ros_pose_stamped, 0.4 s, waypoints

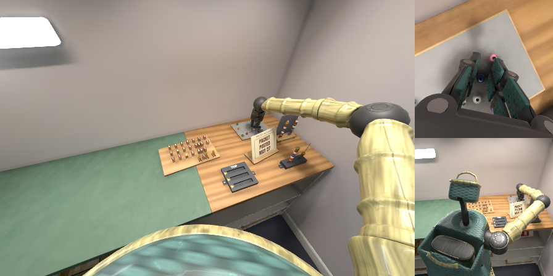R 1008 -228 41, 39 -11 -91, -27 -96 0, 23. Base. Camera 133 11 669, 73 10 -68, 14 -99 0
pose: {position: {x: 1.0082, y: -0.2282, z: 0.0414}, orientation: {x: 0.969, y: -0.134, z: 0.205, w: 0.027}}
gripper: {position: 0.0230}
base: {forward: 0.0000, left: 0.0000, turn_left: 0.000}

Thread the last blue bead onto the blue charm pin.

pose: {position: {x: 1.0082, y: -0.2280, z: 0.0521}, orientation: {x: 0.969, y: -0.134, z: 0.205, w: 0.028}}
gripper: {position: 0.0125}
